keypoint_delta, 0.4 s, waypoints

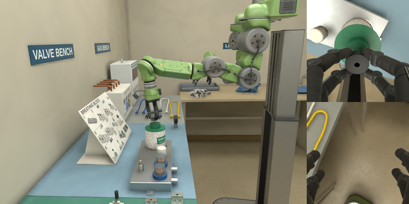R 395 353 1973, -15 88 46, 95 0 30, 119, tips 19 -68 146, 18 67 147, -18 67 147, -18 -67 146. L -6 360 1112, 10 99 3, -28 0 96, 15, tips 19 14 145, 18 -17 145, -18 -16 145, -18 13 146. Base. Camera 1407, -1 25 97, 100 3 0

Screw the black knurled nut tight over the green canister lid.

R500500500t500500500i500500500r500499500 L500512500503500487495500514t498489495i503517493m502516494r502484493 B500500500
